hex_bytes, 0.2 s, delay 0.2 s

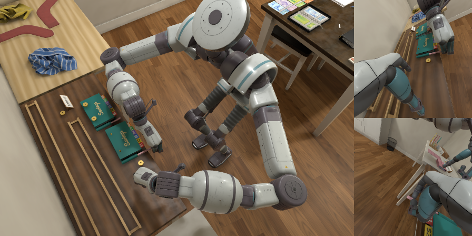R -95 1216 630, 2 100 0, 53 -1 -85, 0, tips 25 46 134, 28 68 135, 9 55 81. L -109 1130 403, 0 100 -1, 86 0 -51, 83, tips 21 14 152, 21 -124 154, 9 -54 93. Camera 1218, 1 83 55, 100 -1 0

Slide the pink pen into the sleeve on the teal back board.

744803807800800800FFF8008008008008008008008008008008008008008008004E5800800800800800800800800800
